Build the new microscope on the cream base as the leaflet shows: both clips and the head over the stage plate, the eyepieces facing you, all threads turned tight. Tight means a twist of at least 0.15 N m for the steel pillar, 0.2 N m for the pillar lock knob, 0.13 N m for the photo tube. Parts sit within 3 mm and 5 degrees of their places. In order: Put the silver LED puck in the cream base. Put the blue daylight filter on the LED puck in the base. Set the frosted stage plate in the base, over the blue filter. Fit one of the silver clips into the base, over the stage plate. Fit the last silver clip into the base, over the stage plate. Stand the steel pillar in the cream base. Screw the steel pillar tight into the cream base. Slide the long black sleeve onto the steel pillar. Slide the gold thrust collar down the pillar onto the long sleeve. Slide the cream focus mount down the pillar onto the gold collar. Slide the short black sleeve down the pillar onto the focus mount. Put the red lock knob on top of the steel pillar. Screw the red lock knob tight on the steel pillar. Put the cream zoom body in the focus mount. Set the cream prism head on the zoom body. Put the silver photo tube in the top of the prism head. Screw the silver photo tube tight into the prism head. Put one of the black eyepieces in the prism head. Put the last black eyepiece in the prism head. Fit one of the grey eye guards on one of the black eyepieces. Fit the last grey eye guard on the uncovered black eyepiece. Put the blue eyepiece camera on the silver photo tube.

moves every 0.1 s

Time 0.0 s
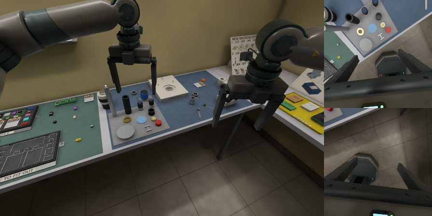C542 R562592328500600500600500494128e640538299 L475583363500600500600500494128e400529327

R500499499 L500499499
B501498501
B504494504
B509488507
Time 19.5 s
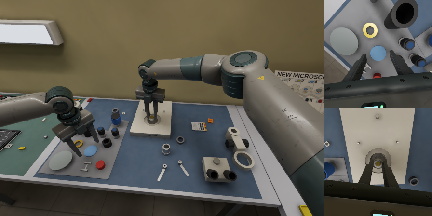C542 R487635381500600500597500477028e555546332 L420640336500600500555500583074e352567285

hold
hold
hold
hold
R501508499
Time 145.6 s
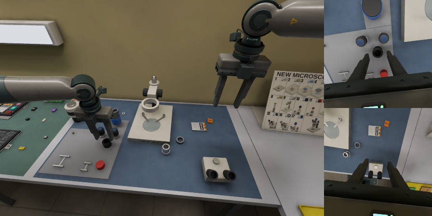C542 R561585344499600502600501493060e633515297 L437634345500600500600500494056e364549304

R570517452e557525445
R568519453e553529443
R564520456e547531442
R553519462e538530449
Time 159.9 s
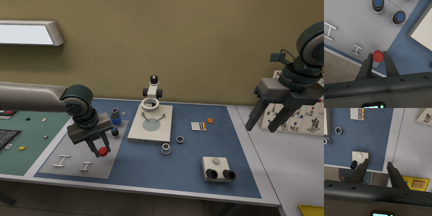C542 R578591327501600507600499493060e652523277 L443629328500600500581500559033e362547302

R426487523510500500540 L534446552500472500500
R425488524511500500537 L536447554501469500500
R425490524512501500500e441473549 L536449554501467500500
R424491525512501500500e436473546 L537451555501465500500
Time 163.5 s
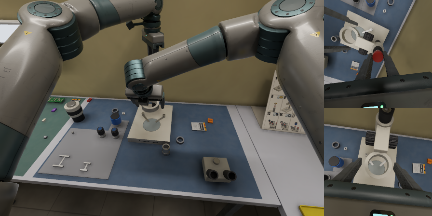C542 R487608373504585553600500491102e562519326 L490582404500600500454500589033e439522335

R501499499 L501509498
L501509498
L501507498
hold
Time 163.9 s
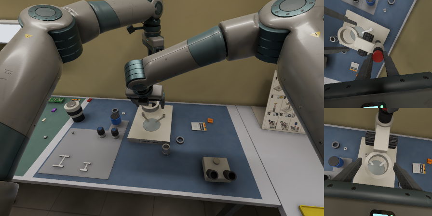C542 R487608373504585553600500491102e562519326 L490586404500600500454500589033e439524335

hold
R501499499500500500476
hold
hold
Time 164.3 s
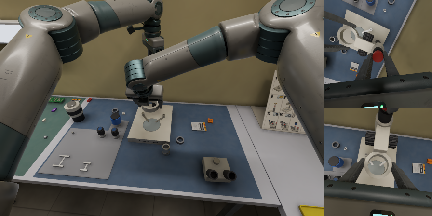C542 R487608373504585553600500492079e562519326 L490586404500600500454500589033e439524335

hold
hold
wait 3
L500501499500523500500
L500501498500546500500e504505503
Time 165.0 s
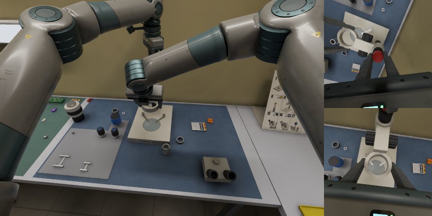C542 R487608373504585553600500492080e562519326 L490586404500600500467500594033e439524335

L500501498500563500500
L500501498500567500500
L500501498500568500500
L500501498500568500500e504509504
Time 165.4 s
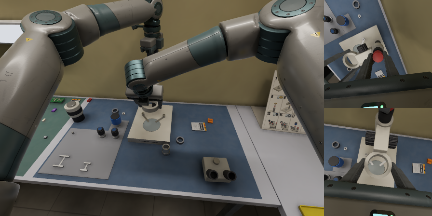C542 R487608373504585553600500492080e562519326 L490586404500600500544499590033e438526336

L500501498500568500500
L500501498500568501500
L500501498500568501500e505507502
L500501498500568501500
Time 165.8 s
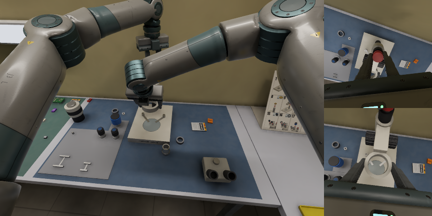C542 R487608373504585553600500492080e562519326 L490586404500600500596500529033e438528336

L500501498500568500500
L500501498500569500500e505507503
L500501498500569501500
L500501498500568501500
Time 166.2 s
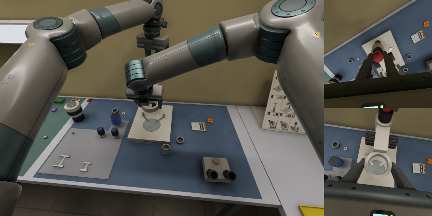C542 R487608373504585553600500492080e562519326 L490586404500600500586500450033e438529337

L499501498500568500500e503507502
L499501498500568500500
L499501498500568500500
L499501499500568501500e505505501
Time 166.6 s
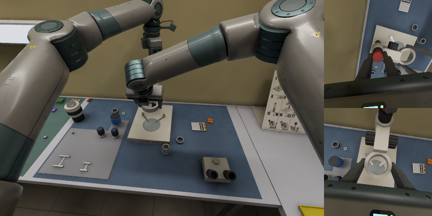C542 R487608373504585553600500492080e562519326 L490586404500600500522500403033e438531337

L500501499500568500500
L500501499500569500500
L500501499500569500500e503505500
L500501499501565500500
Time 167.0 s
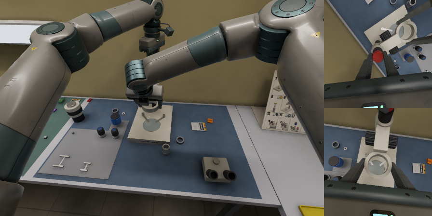C542 R487608373504585553600500492080e562519326 L490586404500600500444500417033e438532337

L500501499501545500500
R500499499 L500501499500523500500
hold
L500501499500502500500
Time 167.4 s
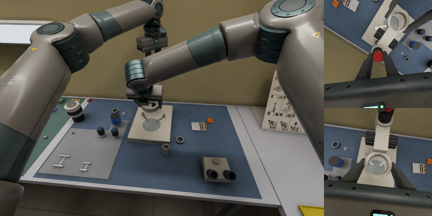C542 R487608373504585553600500492080e562519326 L490586404500600500422500437033e438532337

hold
hold
L499501499500477500510
L499501498500454500509e502500500
L499501498501437500500
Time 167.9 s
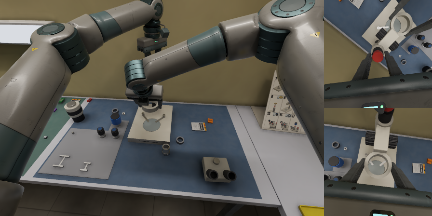C542 R487608373504585553600500491080e562519326 L490587404500600500438499421042e438533337

L500498498501433500500
L500498498500432500500e505498500
L500499498500431500500
L501499498500431500500
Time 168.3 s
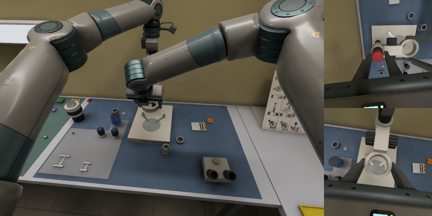C542 R487608373505585553600500491080e562519326 L489587404500600500515500401042e437531337

L501499498500431500500e505498500
L501499498500432500500
L501499498500432500500
L501499498500432500500e505498499
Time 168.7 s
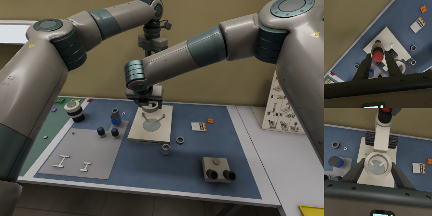C542 R487608373505585553600500491080e562519326 L490587403500600500583500445042e437530337

L501499498500431500500
L500498499500431500500
L500499499500431500500e506497500
L500499499500432500500
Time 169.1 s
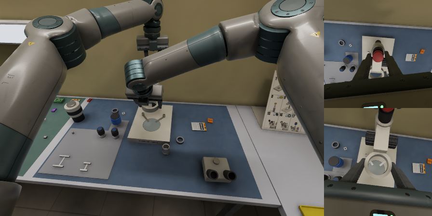C542 R487608373504585553600500491080e562519326 L490587403500600500597500525042e438529336

L501499498500432500500
L501499499501432500500
L501499499500431500500e506497499
L500499499500431500500
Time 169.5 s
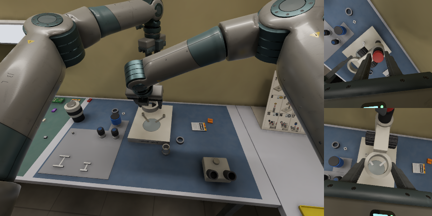C542 R487608373504585553600500491080e562519326 L490587404500600500547500588042e438527336

L501498499500431500500
L501499498501432500500e504496499
L500499499501436500500
L500499498500455500500
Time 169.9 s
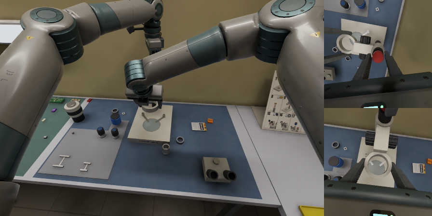C542 R487608373504585553600500491080e562519326 L490587404500600500468500595042e438525335

L500499499500480500484
L501499499500516500500
L501499499500544500500e503507501
L500499498500562500500
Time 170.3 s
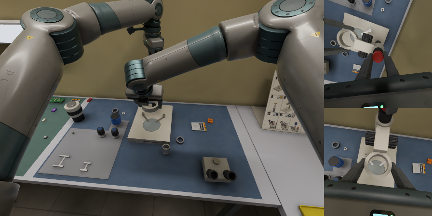C542 R487608373504585553600500491080e562519326 L490587404500600500470500595033e439525335

L500499498500567500500e503507502
L500499498500568500500
L501499498500569500490
L501499498500569500500e504507502
